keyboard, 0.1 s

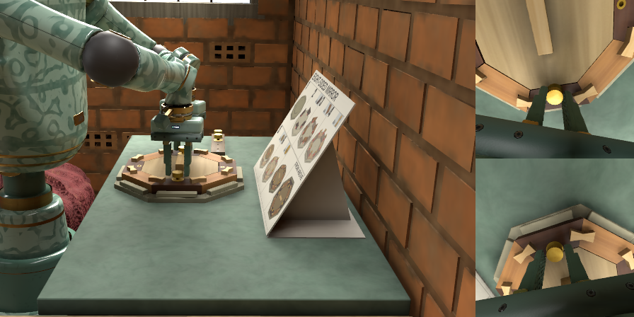R -127 404 1213, 0 100 0, -100 0 6, 31. L -134 405 1415, 0 100 0, -93 0 37, 24. Base. Camera 1284, 1 29 96, 100 -2 0

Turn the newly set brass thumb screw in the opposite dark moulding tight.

R> q12 L> e12 x8
